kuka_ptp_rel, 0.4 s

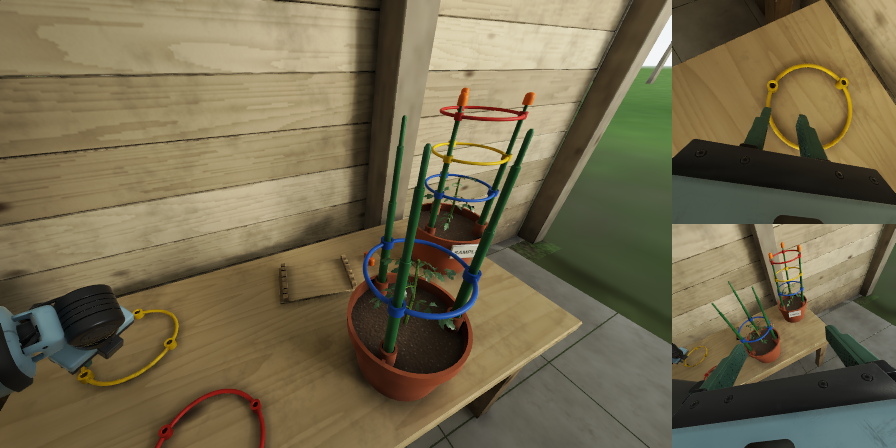R joints 77 92 46 122 -62 106 33, 235 -396 1315, 88 21 -43, 24 -97 2, 110. L joints 56 76 -43 111 40 -93 -67, 427 555 777, 10 55 -83, 99 -17 0, 36. Torso joints 364. Base. Head 9 33. Camera 217 13 1285, 83 13 -55, 15 -99 0

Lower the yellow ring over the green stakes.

R: PTP_REL {A1 0.01, A2 -0.05, A3 0.01, A4 -0.01, A5 -0.02, A6 0.05, A7 -0.01}
L: PTP_REL {A1 -2.73, A2 -2.75, A3 -0.83, A4 -7.67, A5 -1.00, A6 0.24, A7 7.53}
